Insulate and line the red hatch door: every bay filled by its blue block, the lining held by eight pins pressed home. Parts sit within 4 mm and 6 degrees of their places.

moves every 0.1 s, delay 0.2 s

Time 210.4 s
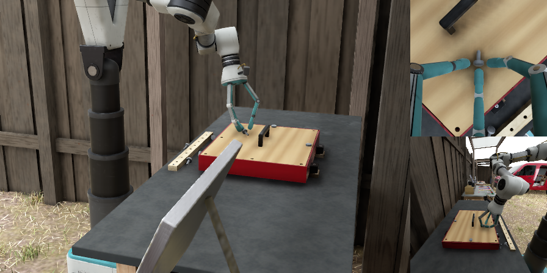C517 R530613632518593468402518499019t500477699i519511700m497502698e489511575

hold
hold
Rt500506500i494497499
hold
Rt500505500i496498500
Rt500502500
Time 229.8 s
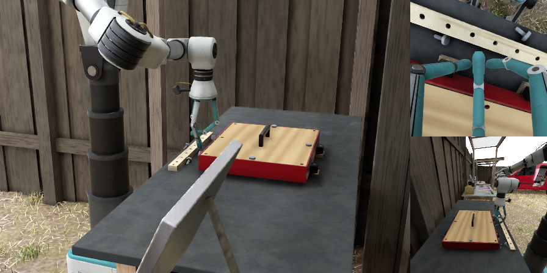C517 R498620617500600500548500588036t500480699i517510700m529483660e452534540

R500517499
R500516500
R499515501
R499512501500499500500
R499508501
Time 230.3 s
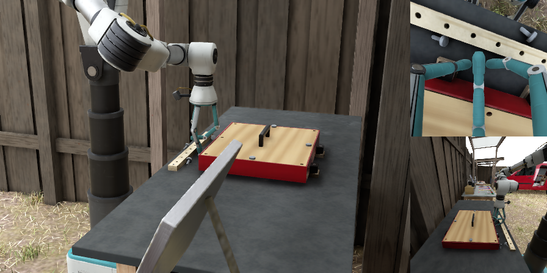C517 R498626616500600500548500588036t500480699i517510700m529483660e452536540

R500504501
hold
hold
hold
hold
hold
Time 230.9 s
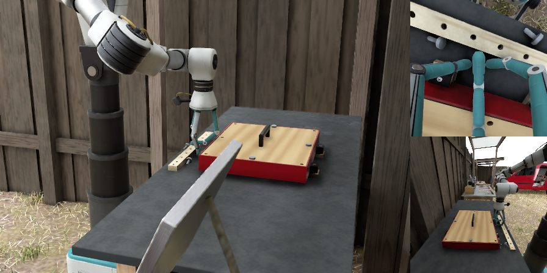C517 R498628616500600500547500588036t500480699i517510700m529483660e452537541

R500500501
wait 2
Rt500504500i495497500
Ri496498500
Ri496498500
Rt500502500i496498500
Rt500502500
Rt500503500i496498500
Rt500503500i496497499
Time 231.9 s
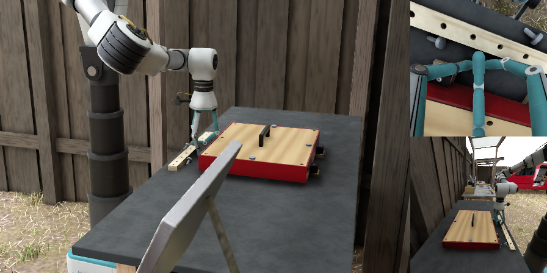C517 R498628617500600500547500588031t500484700i514508700m529483660e452537541

Rt500504500
Rt500503499i496496498
Rt500503498i497496498
Rt500501498
Ri498495499
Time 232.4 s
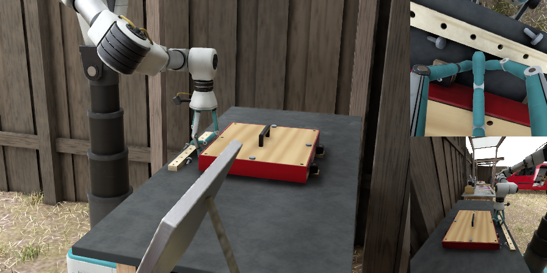C517 R498628616500600500547500588030t500485700i513508700m529483660e452537541

Rt500501499i498495499
Rt500502500
R499496501t500502501
R499490501
R499480501500501500500
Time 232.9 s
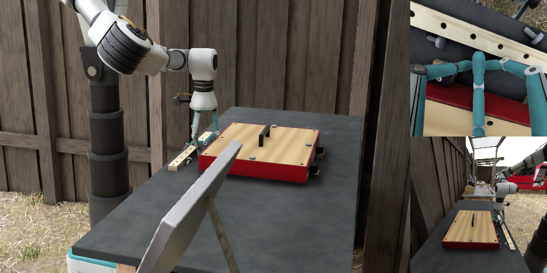C517 R498628616500600500547500588031t500484700i514507699m529483660e452537541

R500468501t500502499i499502501
R500456501500506500500t500503498i499503501
R500444501500514500500
R501440501500521500500t500502499i498499499e504476491
R504444499500525500500t500501500i498496498
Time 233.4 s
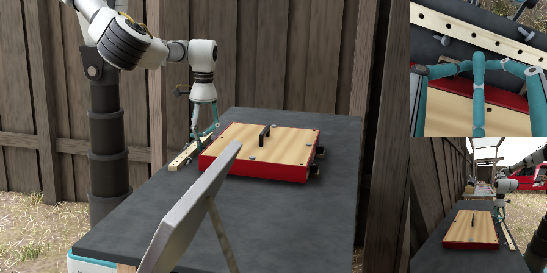C517 R498618616500600500550500587031t500485699i514510700m529483660e452532538

R511455496499526501500t500500501i499495498
R519467492500526501500
R531477488500528501500
R542487482500532500500
R555493476500539500500
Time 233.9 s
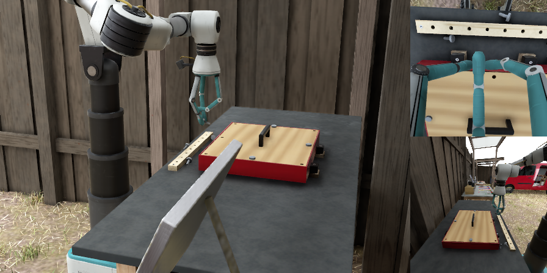C517 R502599615500600500576500565031t500484700i514508699m529483660e455525537

R567497471499546500500
R576498467499552500500e520498515
R580499465499555500500e524497519
R577498466500553499500
R571498469500548499500
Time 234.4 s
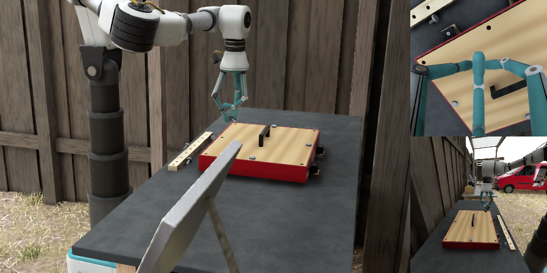C517 R527597604499600500599501511031t500484700i514508699m529483660e462524542

R559502474500541499500
R548507479499534499500
R536516484499527499500
R525526489499520499500
R515532493499514499500
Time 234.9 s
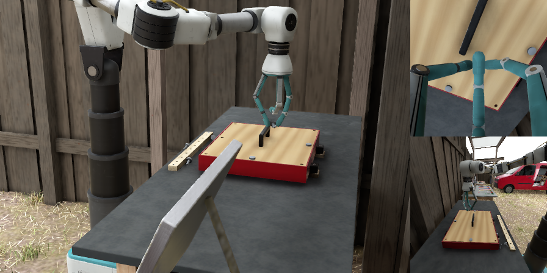C517 R553598592499600501588502452031t500484700i514508699m529483660e472524552

R507533497
R502528500499504499500e500510507
R500520501
R499513501
R500508501
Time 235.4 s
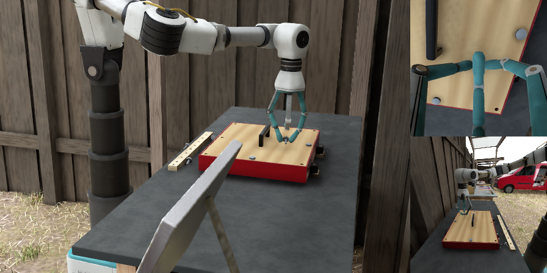C517 R558610590499600500579501439031t500484700i514508699m529483660e473529557

R499505501
hold
hold
hold
Rt500496500i505503500
